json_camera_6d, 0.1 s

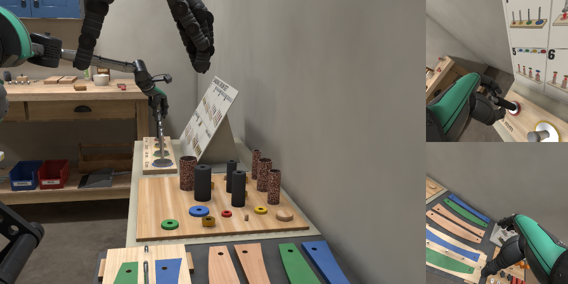R -72 -85 411, -1 96 27, 99 -2 12, 96, tips 15 -12 123, 21 106 124, 4 106 125, -13 107 122, -28 104 102. L -211 -101 1594, -1 95 32, -35 30 -89, 31, tips 15 -24 124, 24 -70 125, 6 -70 125, -10 -40 61, -22 -39 56. Base. Camera 445, 1 -96 -27
{"right": {"position": [-0.072, -0.085, 0.411], "rotation": [-0.120, -0.271, 0.955, 0.993, -0.021, 0.119], "gripper": 0.096, "thumb": [0.015, -0.012, 0.123], "index": [0.021, 0.106, 0.124], "middle": [0.004, 0.106, 0.125], "ring": [-0.013, 0.107, 0.122], "little": [-0.028, 0.104, 0.102]}, "left": {"position": [-0.211, -0.101, 1.594], "rotation": [0.937, 0.118, -0.330, -0.350, 0.299, -0.888], "gripper": 0.031, "thumb": [0.015, -0.024, 0.124], "index": [0.024, -0.070, 0.125], "middle": [0.006, -0.070, 0.125], "ring": [-0.010, -0.040, 0.061], "little": [-0.022, -0.039, 0.056]}, "base": [0.000, 0.000, 0.000]}

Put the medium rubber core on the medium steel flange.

{"right": {"position": [-0.073, -0.085, 0.410], "rotation": [-0.120, -0.271, 0.955, 0.993, -0.021, 0.119], "gripper": 0.096, "thumb": [0.015, -0.012, 0.123], "index": [0.021, 0.106, 0.124], "middle": [0.004, 0.106, 0.125], "ring": [-0.013, 0.107, 0.122], "little": [-0.028, 0.104, 0.102]}, "left": {"position": [-0.207, -0.133, 1.574], "rotation": [0.934, 0.120, -0.337, -0.358, 0.297, -0.885], "gripper": 0.039, "thumb": [0.015, -0.020, 0.124], "index": [0.024, -0.074, 0.125], "middle": [0.006, -0.074, 0.125], "ring": [-0.010, -0.039, 0.064], "little": [-0.022, -0.040, 0.058]}, "base": [0.000, 0.000, 0.000]}
